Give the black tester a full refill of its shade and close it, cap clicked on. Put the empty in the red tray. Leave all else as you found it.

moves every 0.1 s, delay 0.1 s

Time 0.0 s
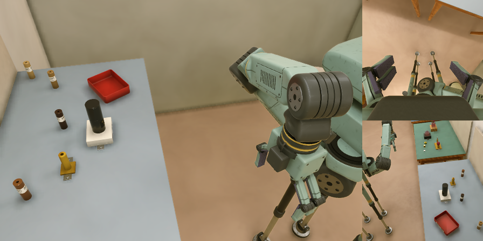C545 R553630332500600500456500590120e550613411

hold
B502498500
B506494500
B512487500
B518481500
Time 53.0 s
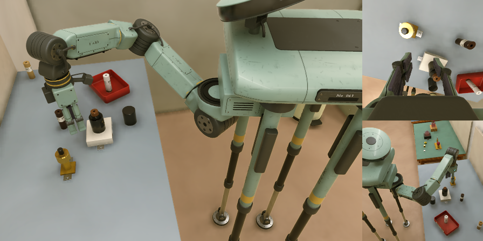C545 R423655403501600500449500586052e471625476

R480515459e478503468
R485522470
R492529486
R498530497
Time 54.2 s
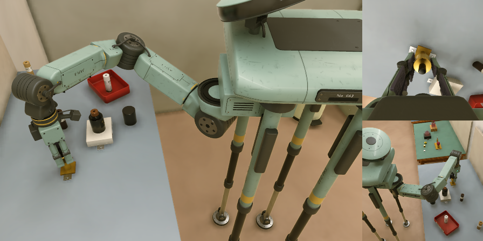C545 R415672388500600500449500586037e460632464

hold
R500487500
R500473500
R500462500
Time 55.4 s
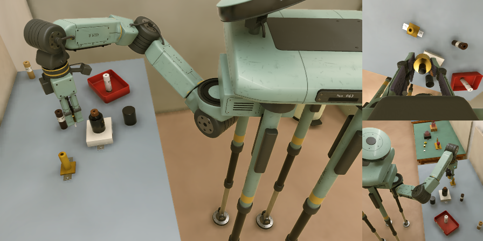C545 R426646411499600499443500582037e474624478

R519495539501497499500
R514498529501497499500
R509501519e513504513
R505503511
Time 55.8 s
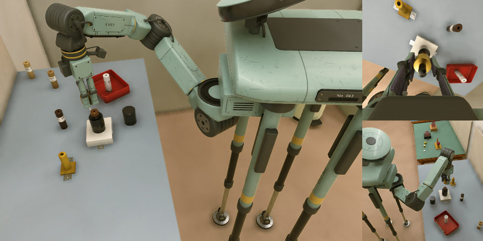C545 R433645424500600500439500579037e482626487

hold
R501500501
hold
hold
R500503500
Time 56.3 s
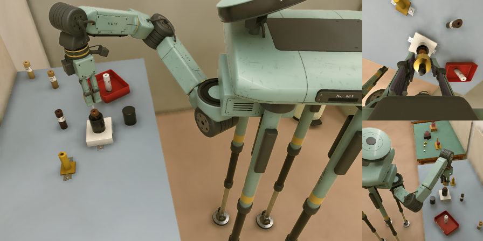C545 R434646425500600500439500579037e483627488

R499506500500499500500
R499509500
R500509500
R500506500
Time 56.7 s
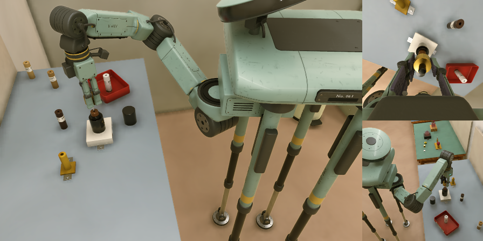C545 R433649425500600500439500579037e483629489

hold
hold
R500509500
R500519500
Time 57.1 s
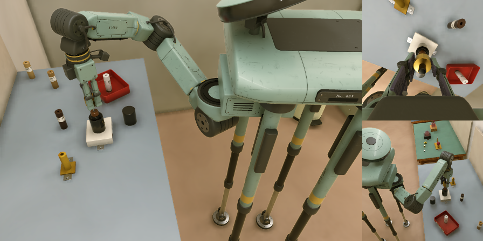C545 R433651425500600500439500579037e482630489

R500524500
R500523500
R500518500
R501513500
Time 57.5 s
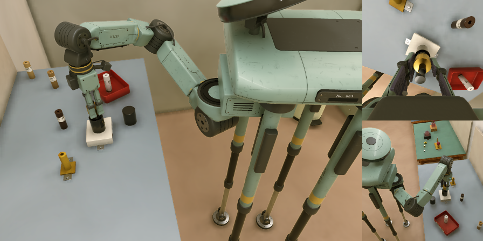C545 R433660425500600500438500579037e482635492

R501507500
hold
hold
R500503501500509501500e506494502
R500503501500521501500
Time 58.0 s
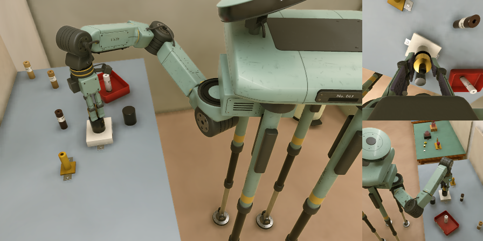C545 R433661425500600500439500580037e483635492

R500503501500536500500
R500503500500549500500
R500503500501556500500e519472496
R500503500500558500500e512482497
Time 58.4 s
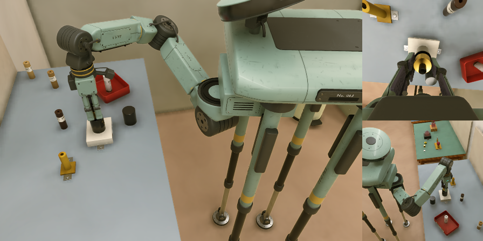C545 R433661425500600500493500600037e489626492

R500503500500556500500e506492498
R500503500500557499500e502497499
R500503500500557499500e499501500
R500503500500557500500e497504501
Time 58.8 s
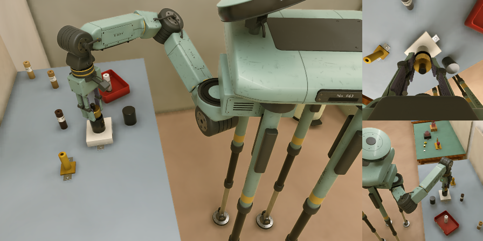C545 R433661425500600500567500574037e490624491

R500502500500558500500e501499500
R499502500500558499500e501499500
R499502500500557500500e498502500
R499502500500558500500e499502501
